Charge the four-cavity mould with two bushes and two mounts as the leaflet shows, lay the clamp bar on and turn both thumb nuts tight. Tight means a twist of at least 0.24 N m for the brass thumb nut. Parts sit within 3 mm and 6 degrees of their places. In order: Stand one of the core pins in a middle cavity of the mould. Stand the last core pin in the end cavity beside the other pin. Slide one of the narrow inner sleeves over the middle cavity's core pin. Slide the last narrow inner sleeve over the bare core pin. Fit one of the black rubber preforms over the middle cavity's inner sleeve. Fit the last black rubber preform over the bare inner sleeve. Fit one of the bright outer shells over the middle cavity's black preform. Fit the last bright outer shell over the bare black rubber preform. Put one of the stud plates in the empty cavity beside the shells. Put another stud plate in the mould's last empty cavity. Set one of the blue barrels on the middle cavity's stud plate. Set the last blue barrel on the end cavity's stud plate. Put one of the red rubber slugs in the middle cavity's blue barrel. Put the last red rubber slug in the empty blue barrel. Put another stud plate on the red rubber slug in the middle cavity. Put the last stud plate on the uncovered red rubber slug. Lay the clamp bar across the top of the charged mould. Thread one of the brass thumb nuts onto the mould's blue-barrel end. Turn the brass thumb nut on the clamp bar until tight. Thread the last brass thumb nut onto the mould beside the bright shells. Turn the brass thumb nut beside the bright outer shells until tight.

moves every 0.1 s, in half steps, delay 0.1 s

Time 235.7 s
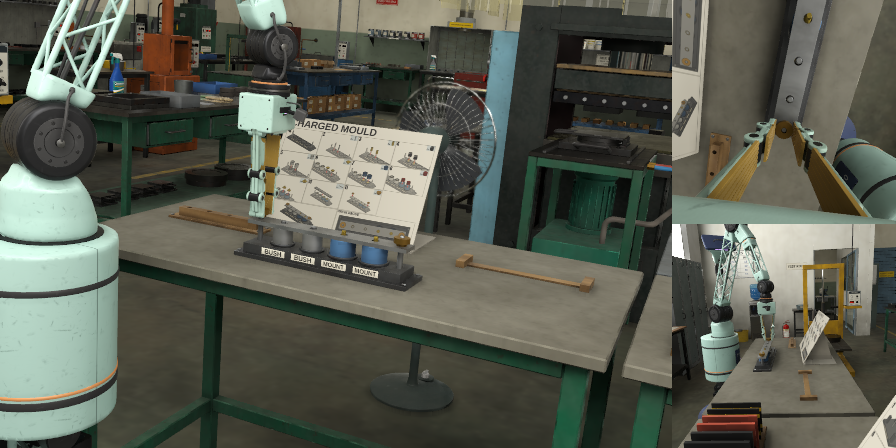C513 R465594677500600500456500410032e420405646

R502500500500584498500
R502500500500584500500
R502500500502584500500
R502500500500584500500
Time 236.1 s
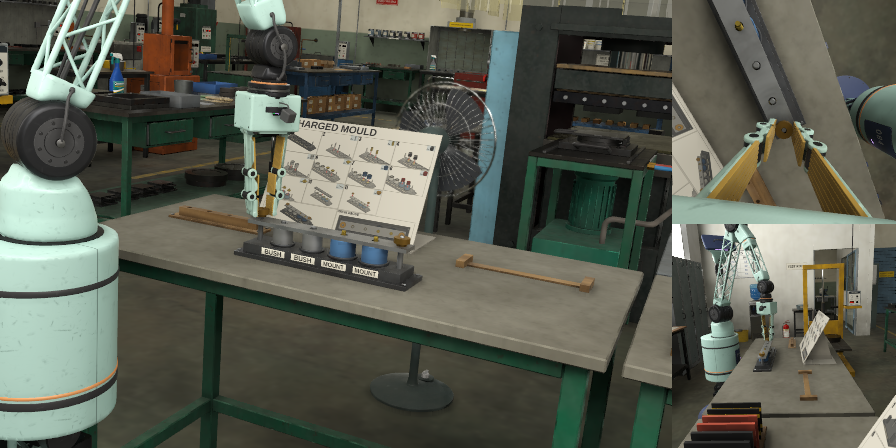C513 R465594677500600500412500453032e419405646

R502500500498582500500
R502500500500582500500
R502500500502582500500
R502500500500584500500
